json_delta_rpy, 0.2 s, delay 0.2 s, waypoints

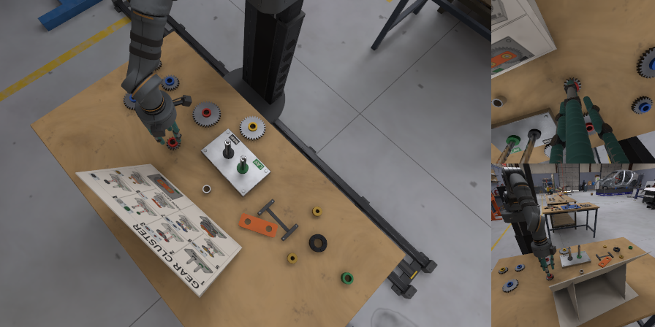R 614 221 72, 0 0 -100, 44 -90 0, 46. Base. Camera 721 664 953, -24 -22 -94, -74 68 3

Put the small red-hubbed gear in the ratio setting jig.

{"arm": {"position": {"x": 0.3, "y": -1.1, "z": -20.5}}}
